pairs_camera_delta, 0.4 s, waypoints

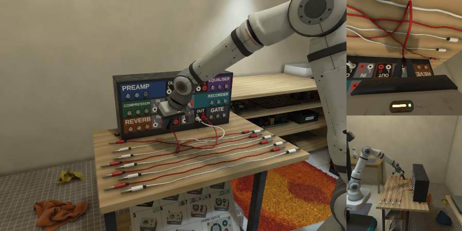R -26 37 852, -31 64 71, -82 20 -54, 12. Base. Camera 422, -1 -94 -35

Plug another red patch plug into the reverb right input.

position x=+1 y=+13 z=+43 rotation rx=+0.1 ry=+13.0 rz=+4.3 grip=-12 | base forward=+1 left=+0 turn_left=+0.0
